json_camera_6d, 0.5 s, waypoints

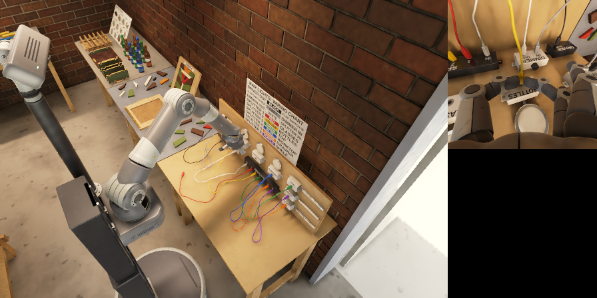R 80 -25 1708, 16 21 96, -54 -80 26, 5, tips 0 -17 158, 30 94 176, 0 11 161, -30 94 176. Base. Camera 2280, 0 -67 -74
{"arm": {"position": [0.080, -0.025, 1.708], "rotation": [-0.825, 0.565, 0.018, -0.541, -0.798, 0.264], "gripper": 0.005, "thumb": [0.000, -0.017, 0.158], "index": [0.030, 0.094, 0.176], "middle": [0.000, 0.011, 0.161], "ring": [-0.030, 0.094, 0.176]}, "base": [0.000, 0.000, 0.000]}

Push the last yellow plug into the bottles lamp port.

{"arm": {"position": [0.089, -0.031, 1.712], "rotation": [-0.824, 0.566, 0.021, -0.542, -0.798, 0.264], "gripper": 0.000, "thumb": [0.000, 0.000, 0.147], "index": [0.030, 0.095, 0.176], "middle": [0.000, -0.015, 0.142], "ring": [-0.030, 0.095, 0.176]}, "base": [0.000, 0.000, 0.000]}
